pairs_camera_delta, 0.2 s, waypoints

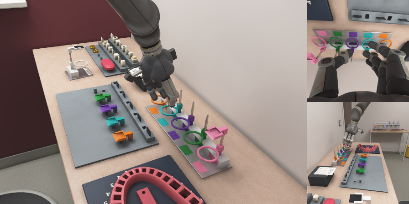R 44 -17 827, 27 71 65, -43 -52 74, 29, tips 0 -27 176, 30 38 178, 0 25 178, -30 38 178. Base. Camera 1463, 4 -83 -56

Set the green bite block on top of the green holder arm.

position x=-42 y=-10 z=+34 rotation rx=+0.4 ry=-0.3 rz=+0.6 grip=-1 thumb thumb_x=+0 thumb_y=+0 thumb_z=+0 index index_x=+0 index_y=+0 index_z=+0 middle middle_x=+0 middle_y=+0 middle_z=+0 ring ring_x=+0 ring_y=+0 ring_z=+0 | base forward=+0 left=+0 turn_left=+0.0
